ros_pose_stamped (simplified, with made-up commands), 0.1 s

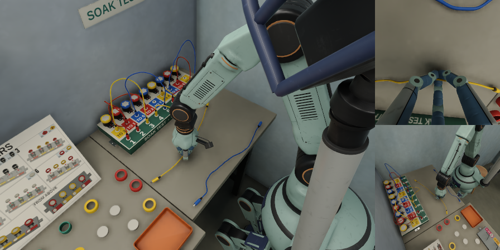R 346 110 17, 1 0 -100, 34 94 1, 0, tips 0 -4 149, 6 5 149, -5 5 149. Base. Camera -1 489 781, 43 -49 -76, -77 -64 -3
pose: {position: {x: 0.3456, y: 0.1102, z: 0.0175}, orientation: {x: 0.173, y: 0.985, z: 0.003, w: 0.007}}
gripper: {position: 0.0000}
thumb: {thumb_x: 0.0000, thumb_y: -0.0043, thumb_z: 0.1485}
index: {index_x: 0.0055, index_y: 0.0045, index_z: 0.1485}
middle: {middle_x: -0.0051, middle_y: 0.0047, middle_z: 0.1492}
base: {forward: 0.0000, left: 0.0000, turn_left: 0.000}

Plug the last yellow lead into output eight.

pose: {position: {x: 0.3458, y: 0.1102, z: 0.0175}, orientation: {x: 0.173, y: 0.985, z: 0.002, w: 0.007}}
thumb: {thumb_x: 0.0000, thumb_y: -0.0083, thumb_z: 0.1485}
index: {index_x: 0.0095, index_y: 0.0055, index_z: 0.1485}
middle: {middle_x: -0.0091, middle_y: 0.0057, middle_z: 0.1492}
base: {forward: 0.0001, left: 0.0000, turn_left: 0.000}
